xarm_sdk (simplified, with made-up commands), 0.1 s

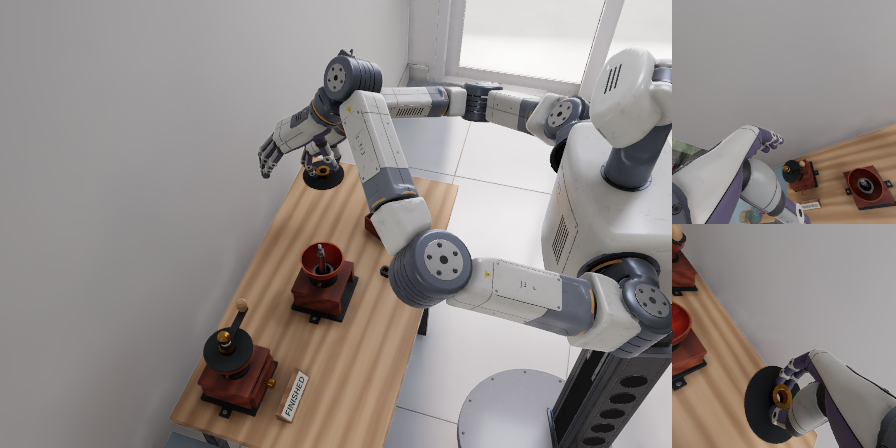R 616 -368 214, 0 -1 -100, 99 10 0, 28, tips 15 25 124, 24 67 125, 6 70 125, -10 43 56, -22 42 51. L 608 -48 545, 0 0 -100, -100 0 0, 96, tips 15 12 123, 21 -106 124, 4 -106 125, -13 -107 122, -28 -104 102. Base. Camera 444 772 1333, 9 -65 -76, -100 -7 -6
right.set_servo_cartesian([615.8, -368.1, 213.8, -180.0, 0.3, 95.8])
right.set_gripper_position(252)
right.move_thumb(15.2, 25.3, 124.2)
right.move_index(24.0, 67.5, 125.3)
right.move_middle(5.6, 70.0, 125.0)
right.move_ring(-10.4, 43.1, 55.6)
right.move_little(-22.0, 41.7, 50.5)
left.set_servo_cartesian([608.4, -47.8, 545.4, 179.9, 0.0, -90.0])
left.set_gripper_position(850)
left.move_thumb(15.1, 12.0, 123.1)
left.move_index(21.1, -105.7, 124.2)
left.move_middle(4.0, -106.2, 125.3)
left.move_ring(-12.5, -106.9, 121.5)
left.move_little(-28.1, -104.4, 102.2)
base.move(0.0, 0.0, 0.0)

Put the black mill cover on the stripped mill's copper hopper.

right.set_servo_cartesian([613.5, -316.6, 238.8, -180.0, 0.3, 97.8])
right.set_gripper_position(119)
right.move_thumb(17.0, 41.2, 120.4)
right.move_index(22.8, 58.8, 123.2)
right.move_middle(5.5, 62.2, 122.7)
right.move_ring(-10.6, 43.4, 55.4)
right.move_little(-21.3, 40.9, 51.0)
left.set_servo_cartesian([608.4, -47.7, 545.4, 180.0, 0.0, -90.0])
base.move(0.0, 0.1, 0.0)
